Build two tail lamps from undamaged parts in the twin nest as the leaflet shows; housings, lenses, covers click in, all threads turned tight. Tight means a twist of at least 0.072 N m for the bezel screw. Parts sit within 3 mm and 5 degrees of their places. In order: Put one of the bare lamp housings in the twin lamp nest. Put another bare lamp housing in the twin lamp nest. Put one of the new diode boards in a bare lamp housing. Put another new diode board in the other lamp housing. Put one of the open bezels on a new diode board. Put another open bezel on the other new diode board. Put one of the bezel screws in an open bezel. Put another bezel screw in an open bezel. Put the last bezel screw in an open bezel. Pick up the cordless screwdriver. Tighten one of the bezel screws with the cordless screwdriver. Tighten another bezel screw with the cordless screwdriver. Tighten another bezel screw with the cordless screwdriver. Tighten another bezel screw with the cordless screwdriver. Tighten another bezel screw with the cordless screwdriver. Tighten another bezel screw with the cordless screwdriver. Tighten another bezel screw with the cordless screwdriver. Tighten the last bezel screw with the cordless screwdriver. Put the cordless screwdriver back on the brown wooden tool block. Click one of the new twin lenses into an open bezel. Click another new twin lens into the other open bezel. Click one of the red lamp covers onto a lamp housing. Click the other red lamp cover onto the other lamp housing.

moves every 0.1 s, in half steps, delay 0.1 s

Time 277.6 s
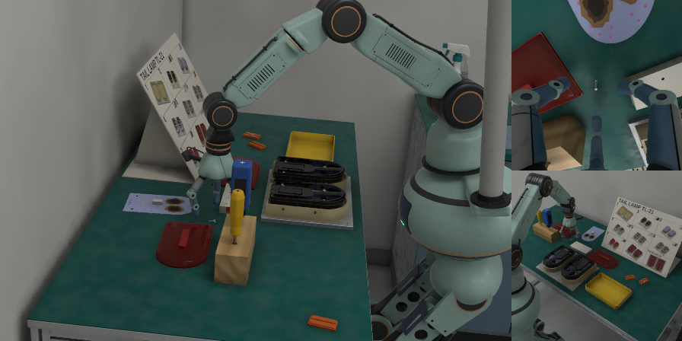C524 R487711658500600500587500550068t500450647i533519640m467519641e552592672

R500506500t500511493i490495492m510494492
Rt500512490i491495496m509495496
Rt500512488i492495498m508495498
Rt500512491i495497499m505497499
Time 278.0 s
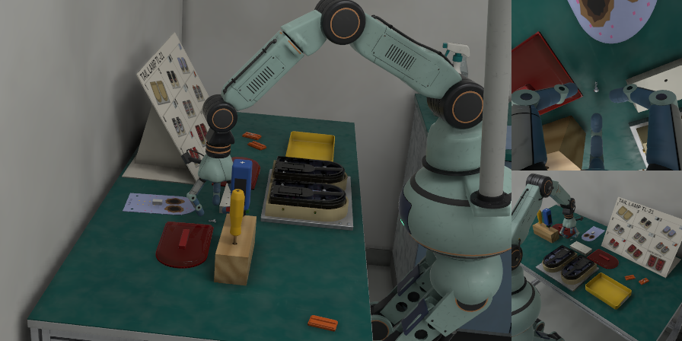C524 R487711658500600500587500550042t500464638i522513633m478513633e552592672

Rt500509495i496497500m505497500
Rt500507498i497498500
Rt500505499
Rt500505500
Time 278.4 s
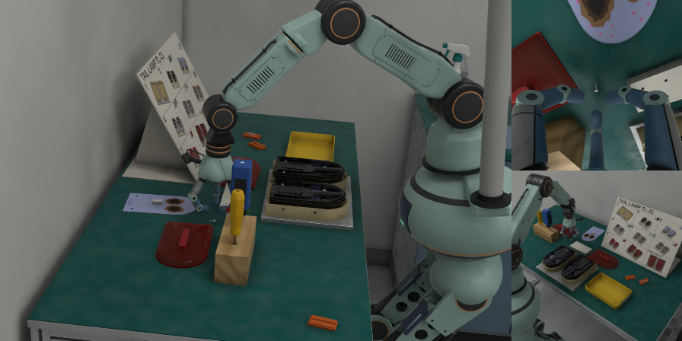C524 R487711658500600500587500550029t500474633i518510632m482510633e552592672

Rt500506500
Rt500505498i495498497m505497496
Rt500501499i497499499m503499498
Rt500501500i501501500m499501500
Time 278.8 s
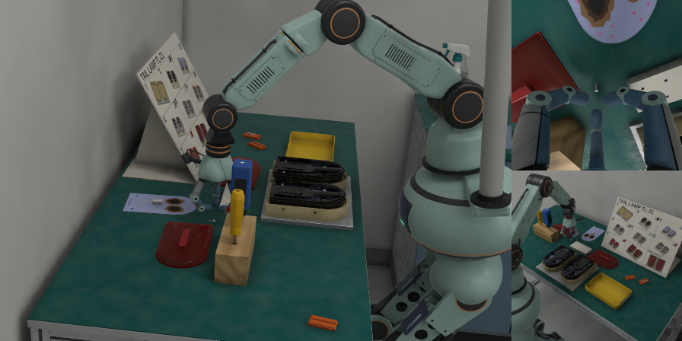C524 R487711658500600500587500550020t500480631i515509631m485508631e552592672

Ri503501502
hold
hold
R500510500
